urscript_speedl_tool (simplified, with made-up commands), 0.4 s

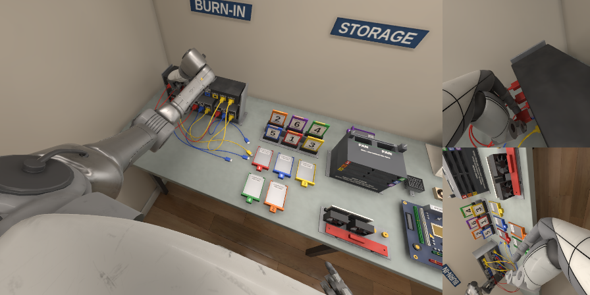R 274 547 8, -43 -32 85, 22 87 44, 9, tips 16 33 135, 16 68 135, 7 47 80, -11 44 71. L -197 587 759, 2 99 14, 93 3 -36, 5, tips 16 -36 134, 17 -65 135, 7 -49 67, -11 -46 60. Base. Head 22 55. Camera 746, 0 82 57, 100 0 0

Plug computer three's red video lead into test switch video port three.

right: speedl(in_tool([0.000, -0.001, -0.001, 0.00, 0.00, 0.00]), a=5)
right: rq_move(234)
right: set_thumb([0.000, 0.000, 0.000])
right: set_index([0.000, 0.000, 0.000])
right: set_middle([0.000, 0.000, 0.000])
right: set_ring([0.000, 0.000, 0.000])
left: speedl(in_tool([0.013, 0.001, 0.002, 0.00, 0.00, 0.00]), a=5)
left: rq_move(255)
left: set_thumb([0.000, 0.000, 0.000])
left: set_index([0.000, 0.000, 0.000])
left: set_middle([0.000, 0.000, 0.000])
left: set_ring([0.000, 0.000, 0.000])
set_base([0.000, 0.000, 0.000])
set_head([0.00, 0.00])
